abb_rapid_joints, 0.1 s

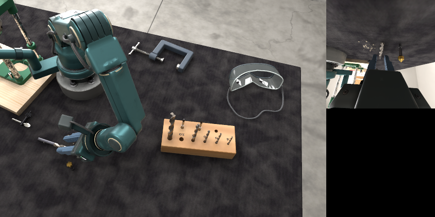R joints -6 49 100 -27 73 -19, 198 -118 32, -54 -50 -68, 68 -73 0, 22. Camera 546 -55 644, -45 29 -84, 49 87 4
MoveAbsJ [-5.8,49.4,100.2,-27.3,73.2,-18.7], vmax, fine, tool0;
g_MoveTo 22.3;

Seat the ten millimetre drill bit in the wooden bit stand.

MoveAbsJ [-5.3,51.7,101.4,-28.3,70.0,-17.1], vmax, fine, tool0;
